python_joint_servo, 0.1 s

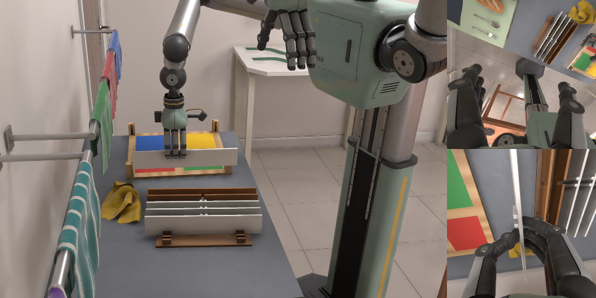R joints 107 38 -125 104 -59 8 85, 523 -206 152, 2 7 -100, 35 94 7, 0, tips 0 -10 143, 23 7 146, 0 7 146, -23 7 146. L joints 164 25 -134 103 -77 61 -121, 444 196 552, 0 0 -100, 0 -100 0, 126, tips 0 76 145, 23 -74 147, 0 -74 147, -23 -74 147. Torso joints 805. Base. Camera 993 1001 800, -42 -79 -44, -89 45 3
right.servo_j([1.865, 0.655, -2.188, 1.819, -1.023, 0.137, 1.483])
right.gripper.move(0.000)
right.move_thumb(0.000, -0.010, 0.143)
right.move_index(0.023, 0.007, 0.146)
right.move_middle(0.000, 0.007, 0.146)
right.move_ring(-0.023, 0.007, 0.146)
left.servo_j([2.865, 0.429, -2.336, 1.806, -1.346, 1.062, -2.112])
left.gripper.move(0.126)
left.move_thumb(0.000, 0.076, 0.145)
left.move_index(0.023, -0.074, 0.147)
left.move_middle(0.000, -0.074, 0.147)
left.move_ring(-0.023, -0.074, 0.147)
torso.move(0.805)
base.move(0.000, 0.000, 0.000)

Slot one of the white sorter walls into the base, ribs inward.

right.servo_j([1.867, 0.772, -2.183, 1.851, -1.048, 0.116, 1.385])
right.move_thumb(0.000, 0.018, 0.126)
right.move_index(0.023, -0.008, 0.139)
right.move_middle(0.000, -0.008, 0.139)
right.move_ring(-0.023, -0.010, 0.138)
left.servo_j([2.866, 0.427, -2.336, 1.804, -1.347, 1.064, -2.114])
